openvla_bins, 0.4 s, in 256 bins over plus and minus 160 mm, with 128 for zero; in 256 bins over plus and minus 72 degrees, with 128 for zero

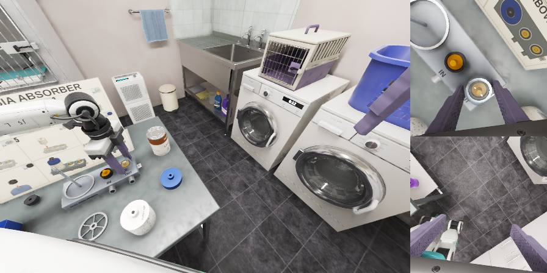R 370 -8 250, 0 70 71, 98 15 -15, 128. L -314 106 534, 0 71 71, -4 -71 70, 57. Base. Camera 508, 0 -70 -71

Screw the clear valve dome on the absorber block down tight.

128 128 128 128 128 128 255 128 127 128 128 68 68 113 128 128 128
